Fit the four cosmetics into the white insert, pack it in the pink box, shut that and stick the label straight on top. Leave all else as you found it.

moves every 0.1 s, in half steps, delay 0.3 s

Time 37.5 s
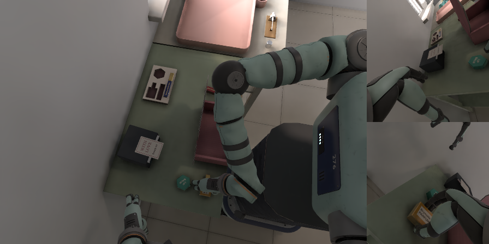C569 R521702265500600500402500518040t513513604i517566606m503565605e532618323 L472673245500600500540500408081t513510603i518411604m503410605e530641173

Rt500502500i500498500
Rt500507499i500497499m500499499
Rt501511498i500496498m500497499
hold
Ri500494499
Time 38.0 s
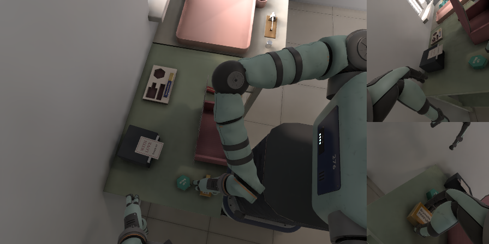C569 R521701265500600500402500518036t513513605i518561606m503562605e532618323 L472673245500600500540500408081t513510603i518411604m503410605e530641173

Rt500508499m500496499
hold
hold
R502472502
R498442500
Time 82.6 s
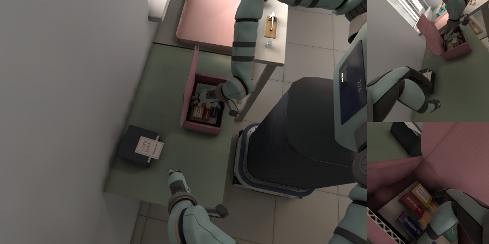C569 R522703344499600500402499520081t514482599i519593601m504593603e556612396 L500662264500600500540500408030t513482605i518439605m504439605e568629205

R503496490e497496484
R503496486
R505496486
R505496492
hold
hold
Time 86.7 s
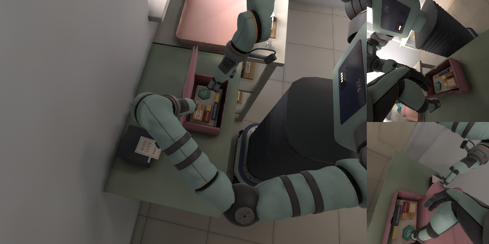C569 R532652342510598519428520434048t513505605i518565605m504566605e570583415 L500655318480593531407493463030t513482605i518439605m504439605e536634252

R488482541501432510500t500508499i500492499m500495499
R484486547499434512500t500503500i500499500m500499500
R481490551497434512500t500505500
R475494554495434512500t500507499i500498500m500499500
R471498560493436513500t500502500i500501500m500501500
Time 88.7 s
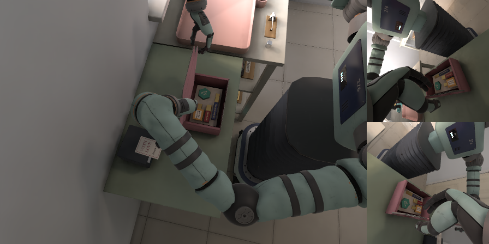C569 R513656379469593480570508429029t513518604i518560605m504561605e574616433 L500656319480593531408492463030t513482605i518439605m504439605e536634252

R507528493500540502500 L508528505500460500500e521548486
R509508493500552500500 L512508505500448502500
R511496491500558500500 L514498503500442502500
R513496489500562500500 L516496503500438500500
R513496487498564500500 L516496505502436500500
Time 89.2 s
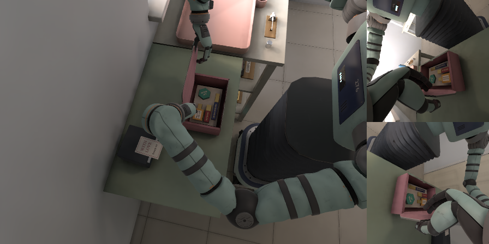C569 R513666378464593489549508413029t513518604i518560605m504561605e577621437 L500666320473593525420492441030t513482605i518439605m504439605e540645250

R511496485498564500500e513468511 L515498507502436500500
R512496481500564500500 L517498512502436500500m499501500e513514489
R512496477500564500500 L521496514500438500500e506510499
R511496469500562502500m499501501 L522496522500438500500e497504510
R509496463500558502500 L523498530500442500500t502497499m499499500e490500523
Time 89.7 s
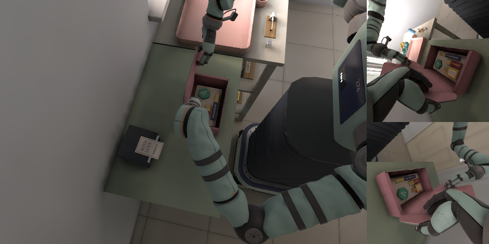C569 R516666375465593513486508401031t512516605i518560605m504560605e584613443 L504666321463593503472492404031t512484605i518439605m504440605e546650240

R502496458500542500500t502503500 L521496538500458500500
R496496455500524500500t502504500 L516496542500478500500m500498500
R495494463502506500500 L511494537500496500500t502496499
R496488478502492500500t502505499 L508488523500508500500t503495500
R504470504500490500500t502506499 L503470494500510500500t502495500i500502500m500501500
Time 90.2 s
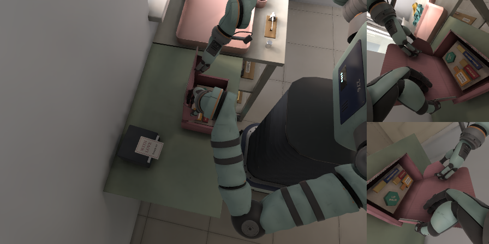C569 R518666367473593525447508416033t512515605i518560605m503561606e579609438 L509666328465593488514492401032t512484604i518439605m503441605e544650244

R512450527500494500500t502506499 L501452470t501491499i500505499m500503500
R513446533500492500500t501505499 L499446466500508500500t499499500i500499500m500500501
R512450525500490500500 L503456470500514498500i500498500m500499500
R515450511496504496500t499499500 L519488470501512488500
R520442500491522491500t499497500 L539520465504506476500e521518466
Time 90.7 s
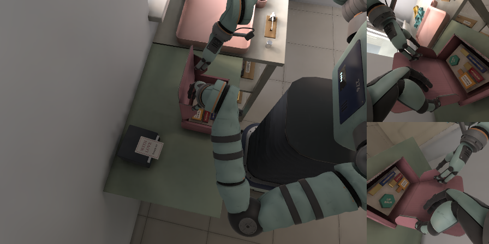C569 R519658368471593524451508413028t514520604i518560605m503561606e581604439 L510658327464593490508493401025t513479604i518442605m503441605e542645244

R523422486485542487500t499497501 L556548459507504468500
R524402478481556484500 L562566455507506464500
R513398469481562484500 L560580459507506466500
R495410465483564484500 L551584464507506470500
R477428466483564484500 L534576477504504480500e544550484
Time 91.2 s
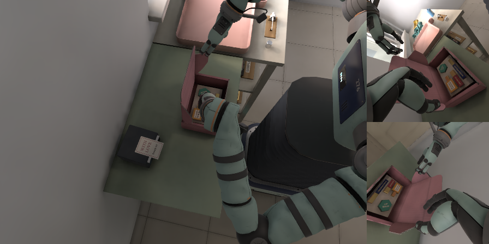C569 R523642368483596520435504424029t513519604i518560605m503561606e584596440 L519664318481598496500496400029t513481604i518439605m503439605e546647236

R465448465481564482500 L515558491501502490500e530540501
R457472468480564482500 L506532499
R452496474478562482500
R451526482473560484500
R455550488471556485500
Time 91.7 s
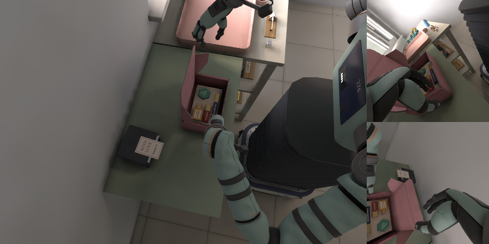C569 R518623357510599503403510479030t513518605i518560605m503561606e578577423 L529683312500600501496501400030t513481604i518439605m503439605e560660228

R466564497477542490500
R480564502482526494500
R494540501490514497500
hold
R504498500
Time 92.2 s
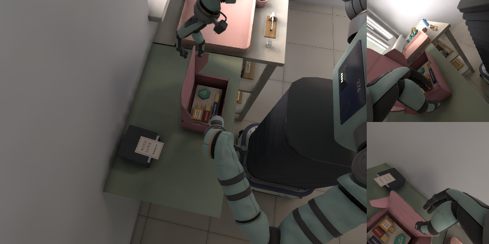C569 R507634353519595477404523518030t513518605i518560605m503561606e572581416 L529684312500600500496500400030t513481604i518439605m503439605e560660228

hold
hold
hold
R498514504500502504500t500506500i500496500m501494500 L500506502
R495528506501502508500 L498514502500502500500
R498532504i500496500m500494499 L496516502
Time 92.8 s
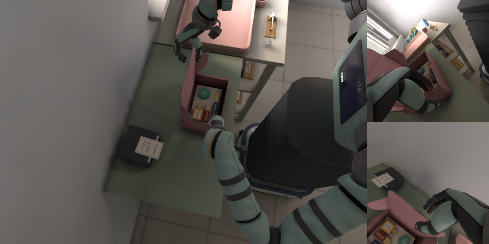C569 R507637353518595474405524521030t513518605i518560605m503561606e570584416 L529684312500600500496500400030t513481604i518439605m503439605e560660228

R502530502t500505500i500496500m500494499 L496514500500502500500
R502518500t499504500i500496500m500494500 L500508500
R502504500t499505500i500496500m500495500
Rt500505500i500496500m500495500
Rt500505500i500495500m500495500 Lm500499501
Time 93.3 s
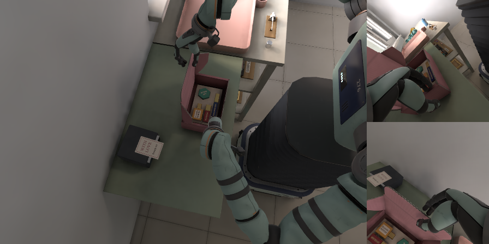C569 R506645353515595474405521522018t513524605i518556605m503554605e569587417 L528687312500600501495501400029t513481604i518439605m503440605e561662229

Rt500505500m500495500
Rt500505500i500495500m500495500 Lm500499502
Rt500505500i500495500m500495500 Li500500501
Rt500500499i500495500m500500499 Lm501499502
Rt500500499i500495500m500500499
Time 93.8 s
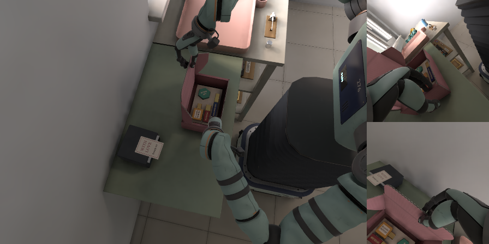C569 R506645353515595474405521522004t513531605i518549605m504547606e569587417 L528687312500600501494501400029t513482604i518439605m503440604e561662229

Rt501510497i499497499m500496498
Rt501517494i499493496m500493497 Li500500499m500498501
R502498498t502523491i499490494m500491496
hold
Lm500497502
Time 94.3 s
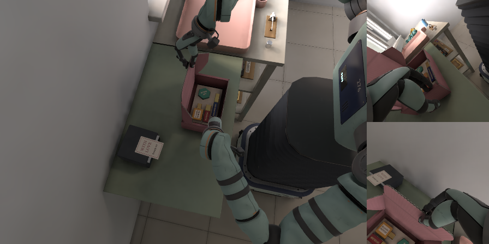C569 R506645353515595474405521522001t513531605i518544606m503545605e569587417 L528687312500600501494501400029t513482604i518439606m504440605e561662229

hold
hold
R514498499504502518500
R524500496509502535500
R531502495510500543500
R531504495510500547500
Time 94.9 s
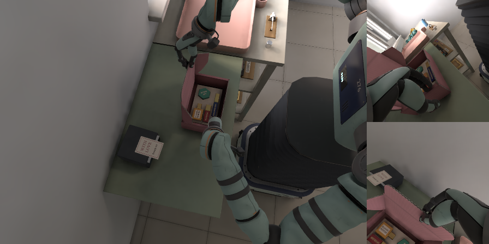C569 R506646353515595474405521522000t512534605i518544604m502545605e569587417 L528687312500600501494501400029t513482604i518439605m503440605e561662229

R529506495512500549500 Lm500497501
R527510494512500551500
R524516496512500551500t502518492i498489495m502491495
R522520496512500549500
R520524496512500549500e467580491
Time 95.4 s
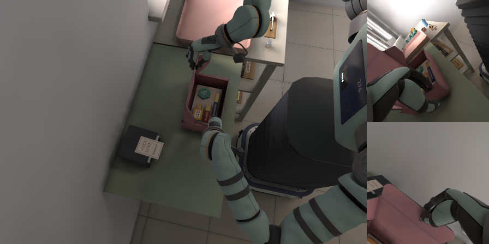C569 R511646352476596483405480523000t513535604i519545605m502545605e572585419 L528687312500600501495501400030t513482604i518439605m503440605e561662229

R518528496512498549500t501515494i499486494m502489495e468616501
R514530497512500549500t502516493i499486494m502490496e476632504 Lm501497501
R512534497512500549500e486636501
R510538497512500551500e496630498
R506540499512500549500e505616494
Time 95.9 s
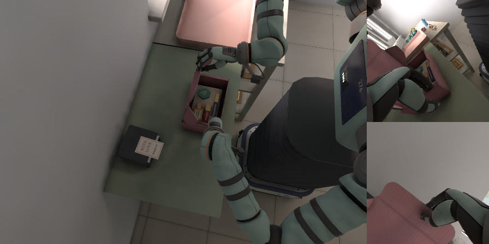C569 R516648351434575492425436517000t513539603i517548606m502547606e565600418 L528687312500600501495501400030t513482604i518439605m503439605e561662229

R504538500510500543500e511592493
R504534500507500533500e511568491 Lm500498502
R502522500504500518500
L500502500
Ri502484494
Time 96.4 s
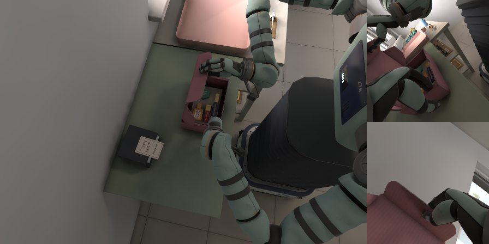C569 R518653350407538498462408509000t513542602i515551606m503551608e565631418 L528687312500600501495501400030t513482604i518439605m504439605e561662229

hold
Rt501511495i501488496m501489495 Lt500503500i500497500m499494501
R500512498500500502500t500504499i499496499m500496499
R503520494501500506500t499500500i498500500m500501500e507530493 Lt500503500m499493501
R503526494501500506500t500499500i499501500m500501500e510538495 Lm499493501
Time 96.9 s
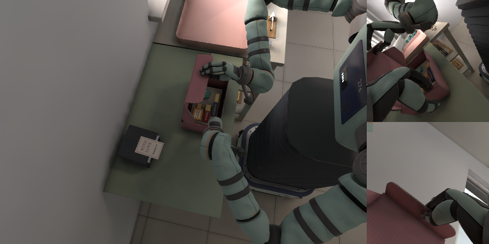C569 R519655350404529499471405507000t514540603i518550606m503551608e566635417 L528687312500600501494501400030t513482604i518439605m504440605e561662229

R500530498t500498499i499501499m500500499e512538497
R498532500502500500500t500497500i499501499m500499499e512536499 Lm499493502
R496532500t500492501i499503499m500502498e514534499
R496530500t500483501i500507498m501503495e512528499
R498526502t500476501i501512498m502505495e510522497
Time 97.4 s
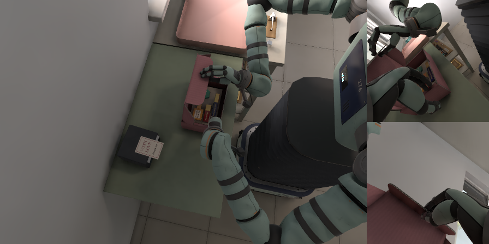C569 R519660350403525499475403506004t513539603i516555607m503557610e568642417 L528687312500600501494501400035t513485604i518436605m504437605e561662229

R498518502t500482501i502511498m502501494e508518499
R500510500t500490500i502508498m501497495e508514501
R508496499498500496500i502504499m501493496e510514505
R518482498499500494500i502500500m500490497e513514511
R528464497497500490500i501496502m500489499e513508515
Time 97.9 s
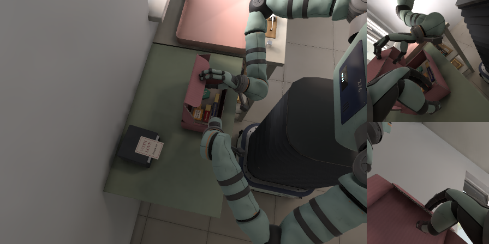C569 R519666349403525500475403505039t513518604i516568605m504571606e571649417 L528687312500600501494501400036t513485604i518436605m503436605e561662229

R533448495495500484500i500493502m499490500 Lm500494502
R535436493494502475500m499492500
R535430493493500469500m500495501
R520434504495494471500i500498500m500498502e496470518
R498438518498490476500m500503503e493438536
